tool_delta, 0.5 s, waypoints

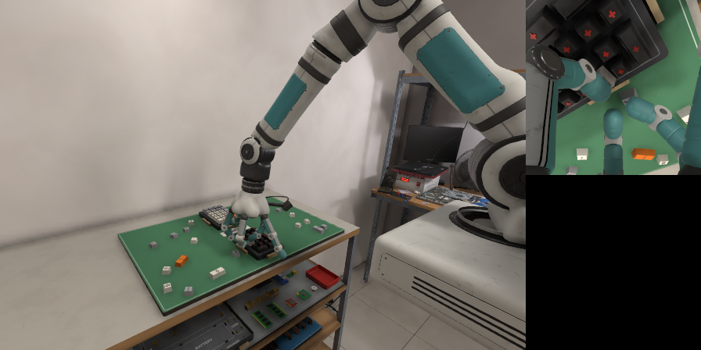R -30 379 650, -9 99 -7, -76 -11 -63, 21, tips 0 -17 129, 109 -35 133, 11 15 132, -11 16 133, -109 -35 133. Base. Camera 415, 1 27 96, 100 -4 0

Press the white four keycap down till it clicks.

R500502495500500500502t500496506i504499496m500500500r500499500l495498495 B500500500
